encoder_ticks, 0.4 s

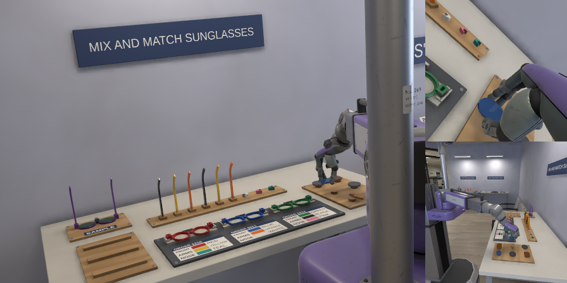R joints 29 85 120 23 -55 -42, 682 -270 59, 0 -1 -100, 100 7 0, 26, tips 14 25 122, 24 66 123, 6 66 122, -8 29 70, -16 30 61. Torso joints 699. Base. Camera -443 560 534, 91 -36 -22, -39 -92 -10
2380,3016,120,2313,1420,1573,26,14,25,122,24,66,123,6,66,122,-8,29,70,-16,30,61,699,0,0,2048

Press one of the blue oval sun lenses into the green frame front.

2296,3012,70,2253,1461,1694,11,17,41,117,22,55,121,6,61,120,-8,28,65,-16,31,59,699,0,0,2048
